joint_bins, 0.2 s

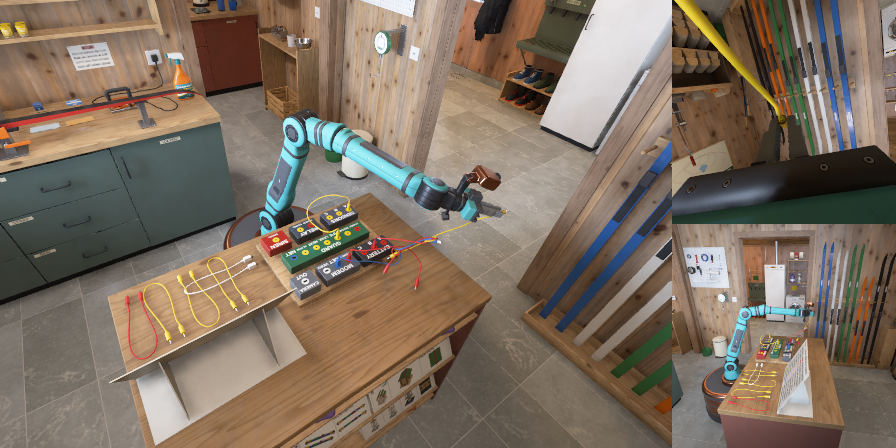R joints -36 15 81 77 37 -83, 731 651 274, 29 93 -22, -96 30 0, 12. Base. Camera 1442 -65 979, -71 20 -67, 23 97 4

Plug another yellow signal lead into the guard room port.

118 128 127 147 99 116 0 128 128 128
